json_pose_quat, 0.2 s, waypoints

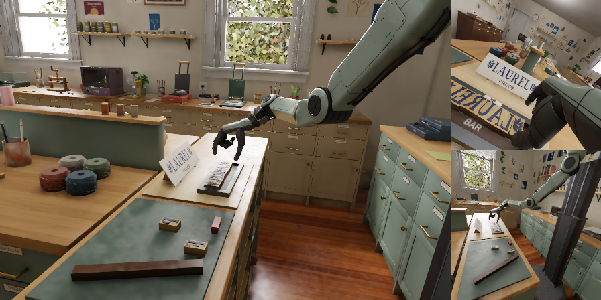R 554 -476 936, 19 15 -97, 98 -3 18, 45, tips 19 12 150, 21 102 152, 8 51 100, -13 49 80. Base. Camera 331 595 1305, 20 -93 -31, -97 -22 4
{"arm": {"position": [0.554, -0.476, 0.936], "rotation": [0.011, 0.706, 0.698, 0.120], "gripper": 0.045, "thumb": [0.019, 0.012, 0.150], "index": [0.021, 0.102, 0.152], "middle": [0.008, 0.051, 0.100], "ring": [-0.013, 0.049, 0.080]}, "base": [0.000, 0.000, 0.000]}

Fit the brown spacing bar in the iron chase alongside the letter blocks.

{"arm": {"gripper": 0.104, "thumb": [0.019, -0.012, 0.148], "index": [0.028, 0.124, 0.150], "middle": [0.008, 0.116, 0.150]}}
